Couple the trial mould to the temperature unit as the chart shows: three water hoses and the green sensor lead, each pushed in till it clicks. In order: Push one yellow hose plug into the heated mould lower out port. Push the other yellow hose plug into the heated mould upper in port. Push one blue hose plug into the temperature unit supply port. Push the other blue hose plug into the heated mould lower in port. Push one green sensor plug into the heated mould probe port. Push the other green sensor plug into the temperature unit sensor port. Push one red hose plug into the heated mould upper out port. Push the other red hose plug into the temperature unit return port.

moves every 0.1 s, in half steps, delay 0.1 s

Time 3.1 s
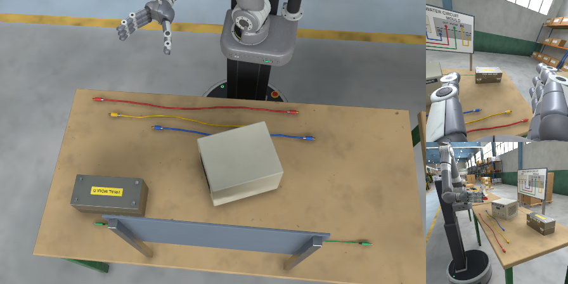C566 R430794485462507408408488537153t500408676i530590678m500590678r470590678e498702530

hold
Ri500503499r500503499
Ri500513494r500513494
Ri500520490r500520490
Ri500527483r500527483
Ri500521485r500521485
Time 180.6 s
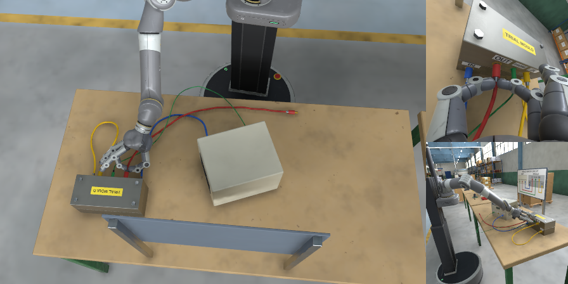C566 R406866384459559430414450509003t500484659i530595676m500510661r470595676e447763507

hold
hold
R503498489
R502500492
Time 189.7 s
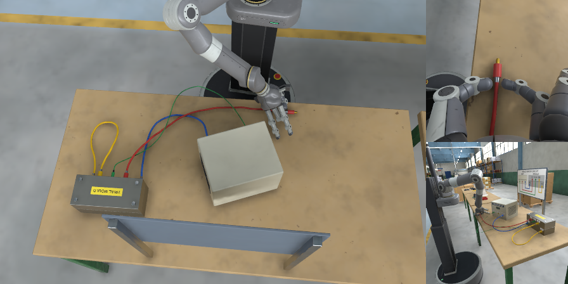C566 R570887458560578485491489401013t500481657i530625657m500517660r470625657e468755480

Rt500503501m500495500
Rm500495500
Rt500503500m500495500
Rt500504500m500495500
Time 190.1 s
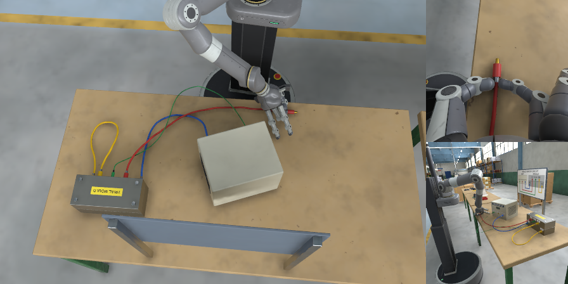C566 R570887458560578485491488401005t500483658i530625657m500512661r470625657e468755480

Rt500504500m500499500
Rt500503498i500498501m500494497r500498502
Rt500503498i500497503m500493496r500495504
Ri500496503
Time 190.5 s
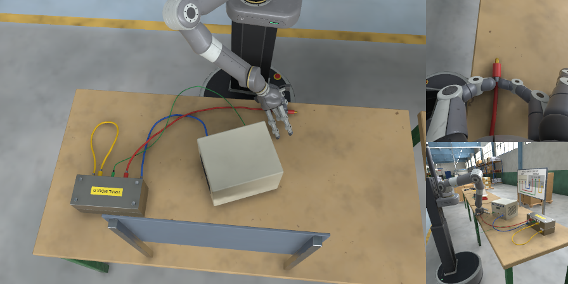C566 R570887458560578485491488401004t500484658i530623658m500511661r470623659e468755480

Rt500504498i500494505m500492496r500496503
Ri500497503r500495504
Rt500505497i500501499m500491495r500494505
hold
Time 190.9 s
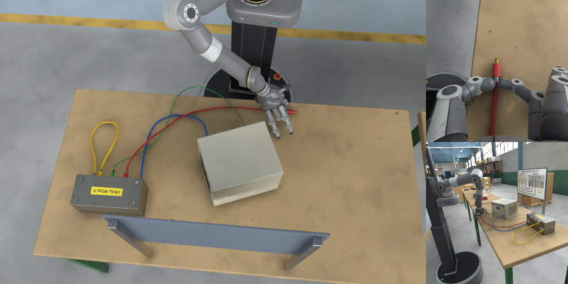C566 R570887458560578485491488401004t500484658i530616664m500511661r470619662e468755480

R501500502i500502498m500490494r500494505
R501496502
R501486502t500507496i500502498m500488493r500495503
R500476500
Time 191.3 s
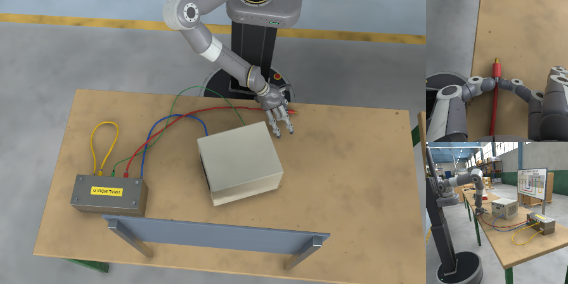C566 R570886458560578485491488401004t500484658i530613667m500511661r470614666e468754480

R495468499503504501500i500503498m500487492r500497502
R486460496505510501500t500508495i500502499m500486492r500493505
R477454497508516502500t500507496i500499501m500487493r500492505
R470452496511520503500t500509495i500496503m500485491r500492505
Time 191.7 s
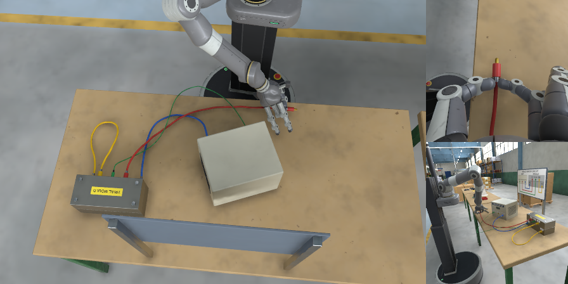C566 R567877458558580483483492402004t500484658i530613666m500511661r470607670e469743484

R462456494512526505500m500484490r500493504
R455460494512530505500t500510494m500483490r500494503
R449466492511534503500m500482489
R447470492508534502500t500511493
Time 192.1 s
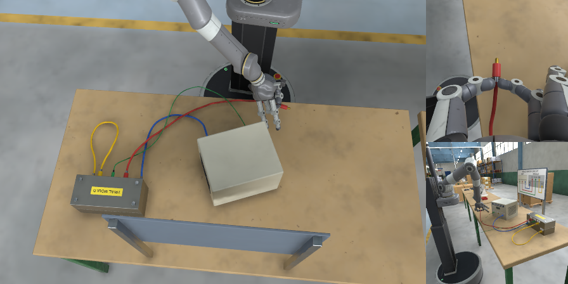C566 R557868456551583478462499408003t500484658i530610669m500511661r470600674e470729492

R444472491505536504500t500512493i500501499m500481488r500501500
R442476492503536505500m500480487
R441480490502536503500t500513492
R437482488502536503500m500478486r500499500
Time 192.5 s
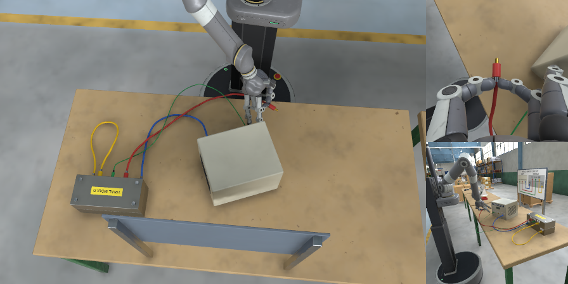C566 R544863454541585468438501422003t500484659i530607671m500511661r470601674e468721502

R431484484501534502500
R427488482501534502500t500514491i500503498m500477485r500499500
R418494478499534503500m500478485r500498501
R415500473498532501500t500515490i500502499m500476483r500497501e474506543
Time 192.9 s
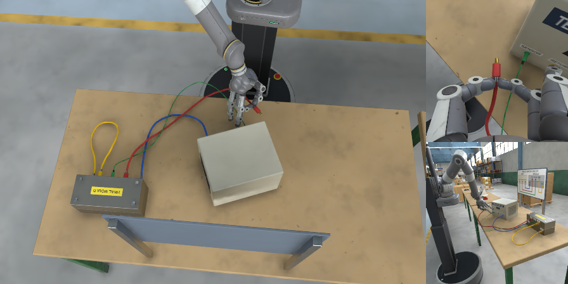C566 R527860450530586459419500441003t500484659i530607671m500511661r470599674e466717512

R419508471495530503500t500516490m500475483r500497502
R423514471491528505500r500497501
R436522472489528509500
R446528471485526511500t500515491i500499500m500476484r500498501
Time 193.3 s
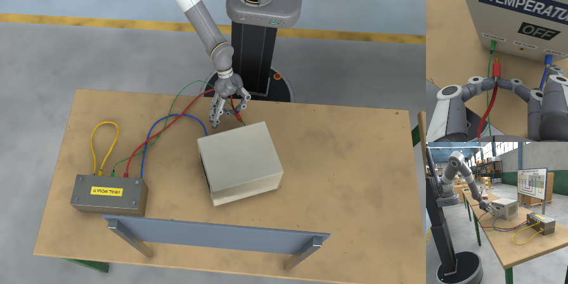C566 R510863443517584449408495460003t500485659i530608670m500511662r470595676e458724518

R460532470484522512500t500516490m500474482
R472532468485518511500i500498501
R485530467489512509500i500495503
R497528467492508507500i500494503
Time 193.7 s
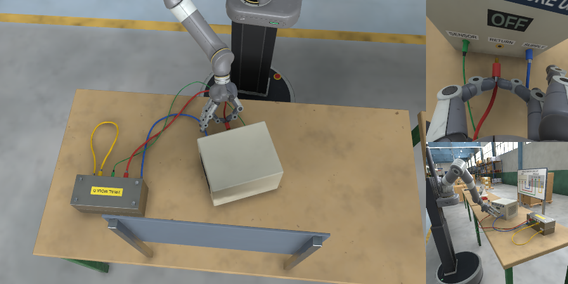C566 R503870436504579439405485474003t500485659i530605671m500511662r470595677e451738516

R505522472
R507514475i500496502
R506508483t500513492i500495502m500479486r500499500
R503506489t500510494i500494503m500484490r500497501
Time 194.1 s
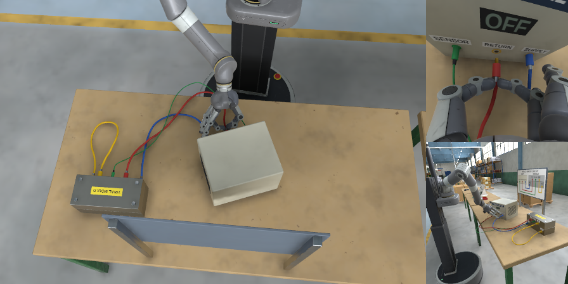C566 R504874431502579438404483476003t500485659i530599675m500511662r470594677e451743510

Rt500509495i500495502m500486492r500498501
Ri500496501r500499500
Ri500498500r500501500
hold
hold
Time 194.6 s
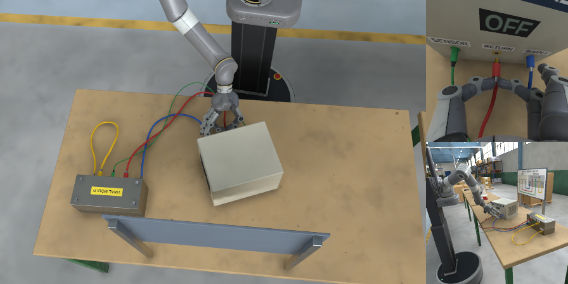C566 R504874430502579438404483476003t500485659i530593676m500511662r470594677e451744510

R502500499
R501500497
R501500495
R503500494498500501500
R505500493
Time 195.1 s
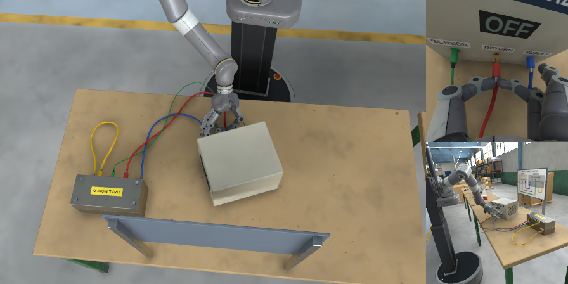C566 R504874429501578438405483476003t500485659i530593676m500511662r470594677e451744509

R504498491
R503498489499500498500
R503500489
R504500491
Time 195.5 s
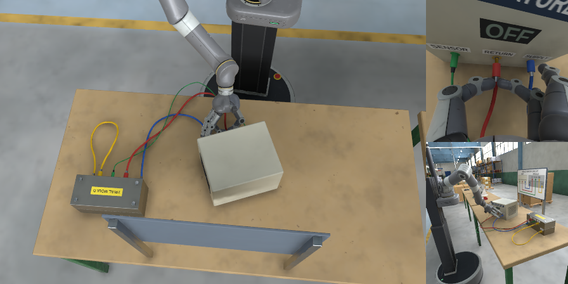C566 R505874427502578437404483476003t500485659i530593676m500511662r470594677e452745508

R504500491
R503500489i500501500m500485491r500500499
R504498486t500511493m500482489
R504498484500502500500t500512492i500501500m500480487
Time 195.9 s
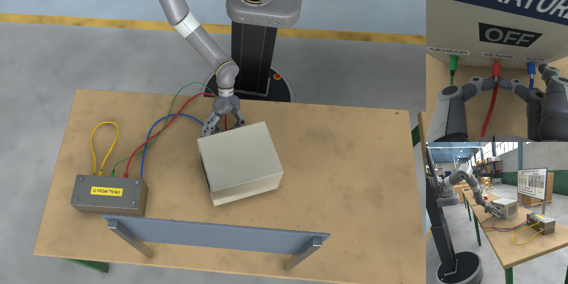C566 R505874426502578437404483476003t500485659i530594676m500511662r470594676e452745506

R504500484t500514492m500478486
R504498484t500515491m500476484
R504498479498500501500t500516490m500474482
R505498476
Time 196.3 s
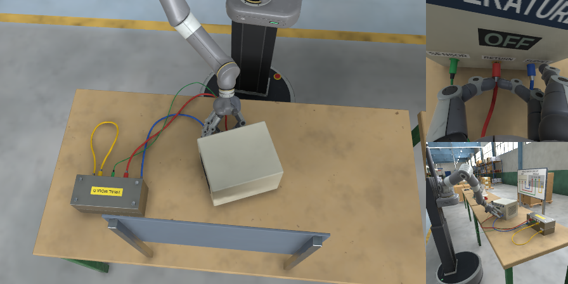C566 R505874425501578437404483478003t500485659i530595676m500511662r470595676e453744505

R507498475
R506498478
R504498484498500501500e500506496
R504498486
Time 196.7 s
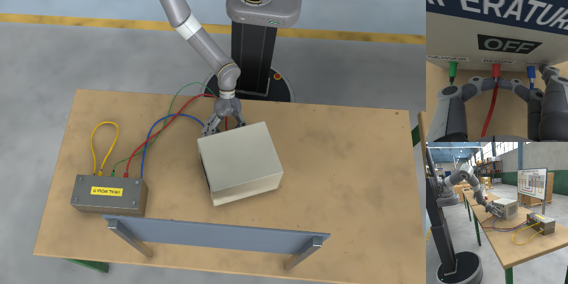C566 R506874424501578437404483478003t500485659i530595676m500511662r470595675e454745504

R503500489
R500500493
R501500497
R500502500
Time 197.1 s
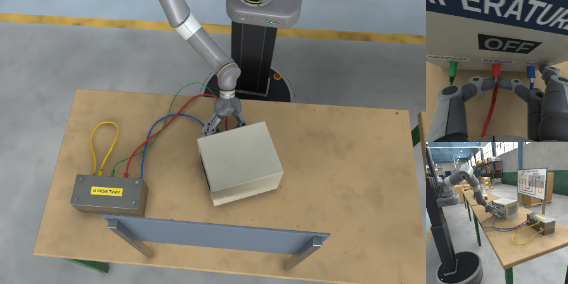C566 R506874424501578437404483478003t500485659i530595676m500511662r470595675e453745505

R499502503
R500502504
R500502504t500514491i500499501m500478485r500498501
hold
Rt500515490i500499500m500476483r500499501
Rt500516489m500474482
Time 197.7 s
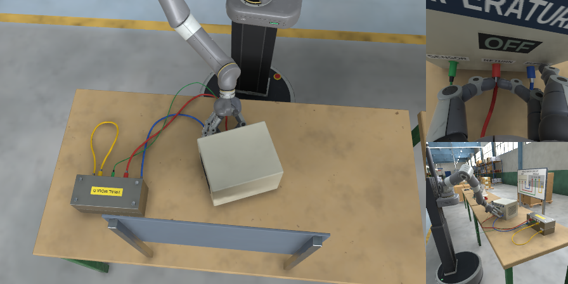C566 R506874424500577437404482478003t500485659i530593677m500511662r470595676e453746505

R500500500i500501499
hold
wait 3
Rt500513491i500505498m500479485r500504498
Rt500503495i500515492m500493492r500515492
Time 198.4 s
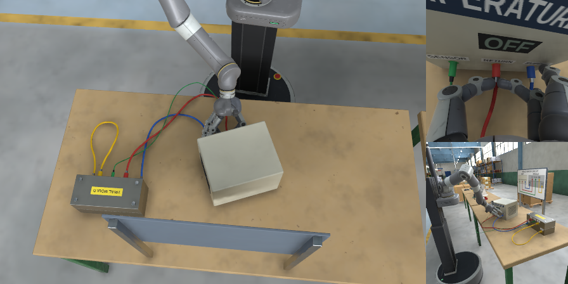C566 R506874424500578437404482478003t500485659i530595676m500510662r470595676e453745505

Rt500494498i500524485m500507497r500522487
Rt500492500i500520487m500511499r500521487
Rt500491500i500513491m500513501r500515489
Rt500495500i500508494m500507501r500509493
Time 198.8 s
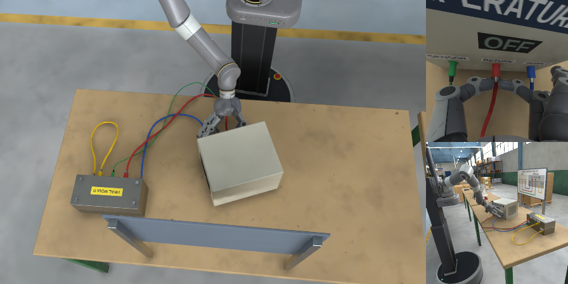C566 R506874424500578437404483478015t500479658i530618662m500518659r470618662e453745505

Rt500498500i500505496
hold
R499498503
R500496507i500501499
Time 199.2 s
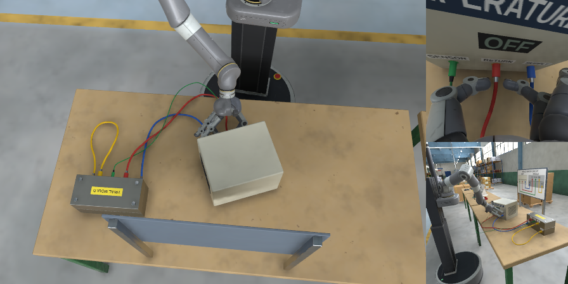C566 R506874424500578437404483478023t500476658i530624658m500522660r470623658e453745505

R499490510
R500482512
R500470516
R499462519
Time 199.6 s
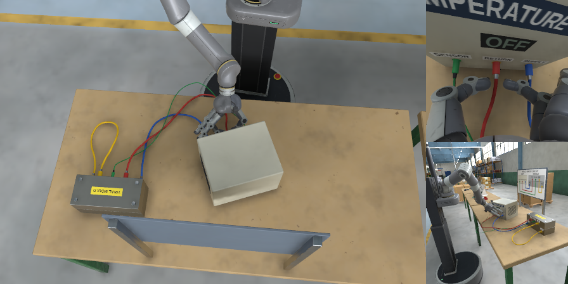C566 R505870427500578437404482478023t500476658i530625657m500522660r470623658e453741508

R499462519
R501464518
R501472513
R501480509
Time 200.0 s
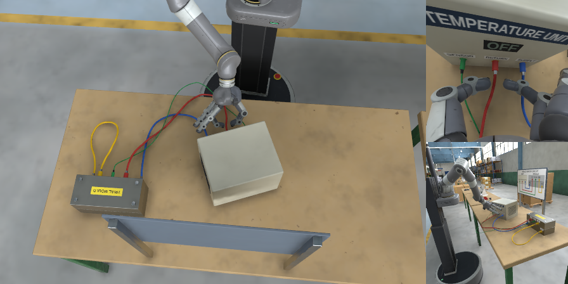C566 R506862431500578437404483478023t500476658i530625657m500522660r470623658e455732512

R500490504
hold
R500500500
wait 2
R495496503502500499500
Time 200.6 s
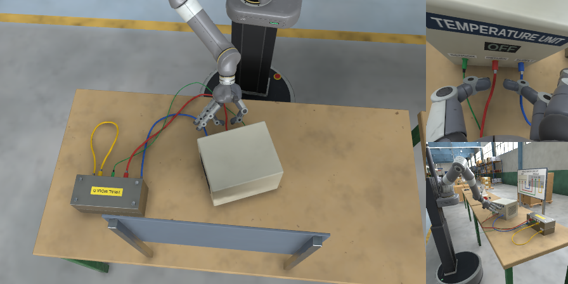C566 R506861431500578437404483478023t500476658i530625657m500522660r470623658e456731513

R489490504502502496500
R479482508503502494500
R467474510506502490500
R452464514506504487500
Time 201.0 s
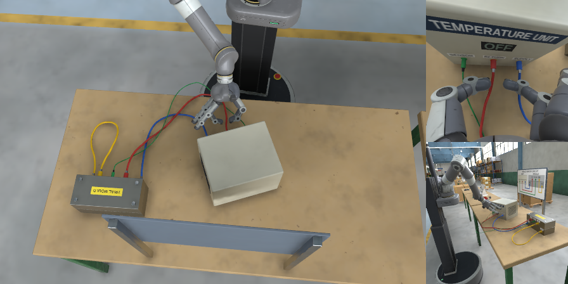C566 R502858433503579439403487479023t500476658i530625657m500522660r470623658e457724519

R442454515505508485500
R436452516504514486500
R433452516503518489500
R430452510498522492500
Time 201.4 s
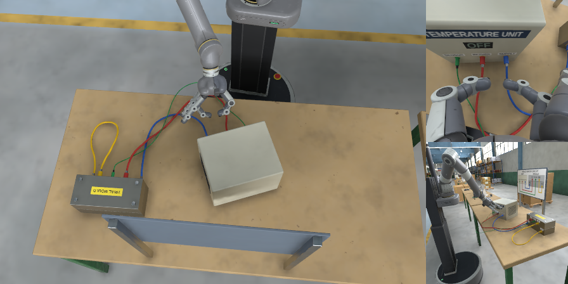C566 R489848436506581441401497487023t500476658i530625657m500522660r470623658e463712533

R429454509494526497500
R429456509493528500500
R431458508493528500500
R441464506493526500500
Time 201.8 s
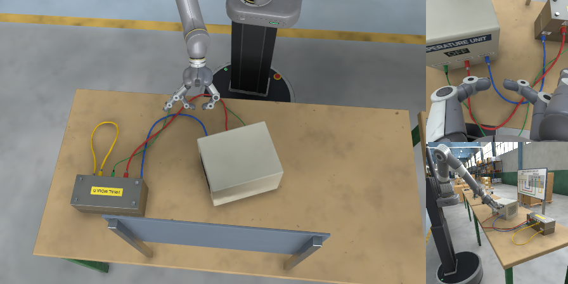C566 R473838438496578438400500507023t500476658i530625657m500522660r470623658e466707544

R452470505494522501500e507492528
R465480504497516502500e504496519
R478486501498510501500e503498512
R488494500e501498506
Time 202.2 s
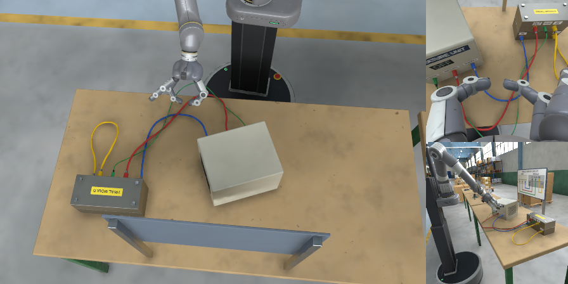C566 R464832439486576437402500521023t500476658i530625657m500522660r470623658e468705548

R496498500498502501500e501500502
hold
hold
hold
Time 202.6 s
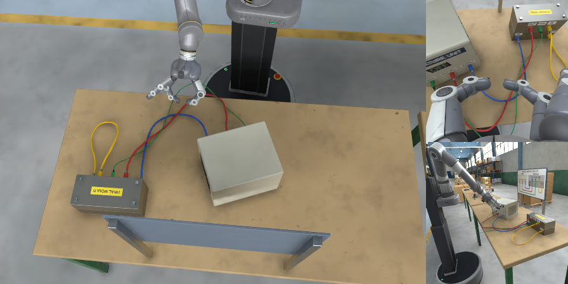C566 R463832439485576436403500523023t500476658i530625657m500522660r470623658e468705548

hold
hold
hold
hold
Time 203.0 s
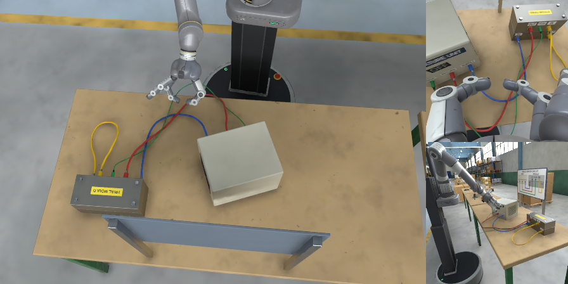C566 R463832439485576436403500523023t500476658i530625657m500522660r470623658e468705548

hold
hold
hold
hold
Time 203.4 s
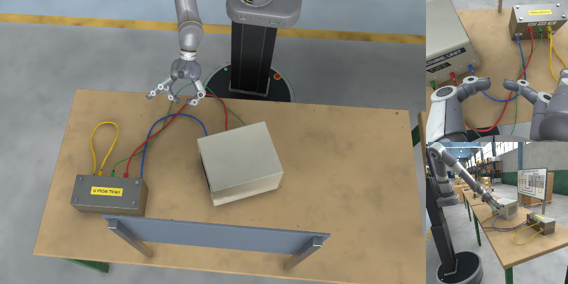C566 R463832439485576436403500523023t500476658i530625657m500522660r470623658e468705548

done
